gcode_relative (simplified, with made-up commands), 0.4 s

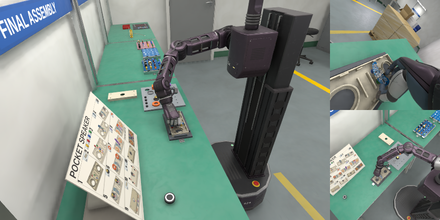R 465 164 12, 6 -4 -100, -37 93 -6, 16, tips 14 19 91, 14 58 92, 5 36 60, -8 34 51, -19 34 46. Base. Camera 590 924 624, -10 -82 -56, -99 15 -5

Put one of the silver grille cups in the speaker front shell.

G91 G1 X0.6 Y-0.6 Z19.9 A0.0 B0.0 C0.0 S15.3
M100 (middle) 0.0 0.4 1.4
M100 (ring) 0.0 -1.0 3.6
M100 (little) 1.0 -1.0 2.0
